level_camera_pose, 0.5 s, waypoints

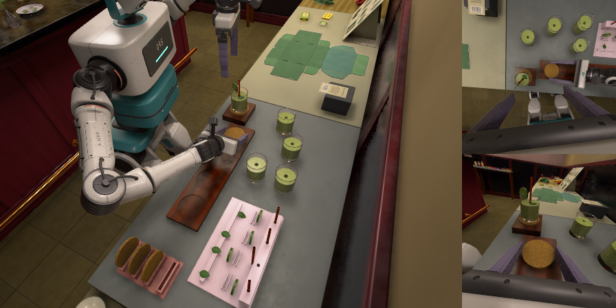R -5 715 703, 37 50 78, 90 0 -43, 84. L -17 460 790, 0 100 0, -22 0 -98, 128. Camera 760, -2 77 64, 100 3 0
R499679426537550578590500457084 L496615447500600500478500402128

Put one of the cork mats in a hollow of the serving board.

R500681428537550578590500457098
